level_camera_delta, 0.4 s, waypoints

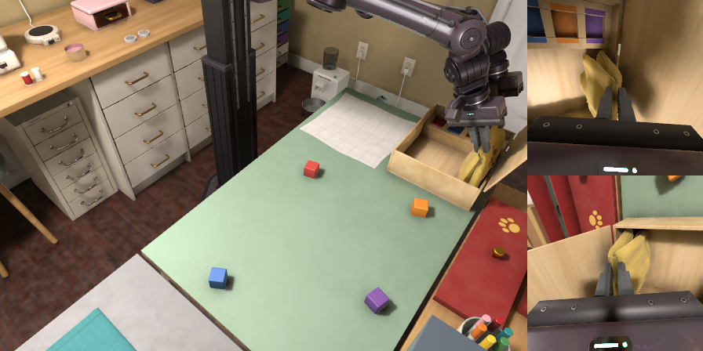R 511 594 668, 43 87 -23, -66 48 57, 7. L 583 593 756, 30 87 -39, 67 -48 -57, 8. Base. Camera 759, -1 72 70, 100 1 0

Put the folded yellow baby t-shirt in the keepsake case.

R414580574521500525499 L414580573521500525499 B500500500
